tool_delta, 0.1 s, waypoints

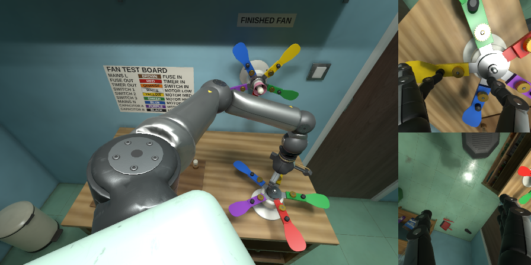R 538 331 -120, 0 100 0, -44 0 90, 126, tips 0 -75 145, 23 74 147, 0 74 147, -23 74 147. L 333 653 429, 6 100 7, -66 10 -75, 87, tips 0 53 145, 23 -99 132, 0 -51 147, -23 -103 129. Base. Head 64 42. Camera 790, 0 67 74, 100 0 0

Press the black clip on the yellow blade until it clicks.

R500500500 L500503506500500500499t500500500i500496497m500500500r500500500 B500500500 E498500
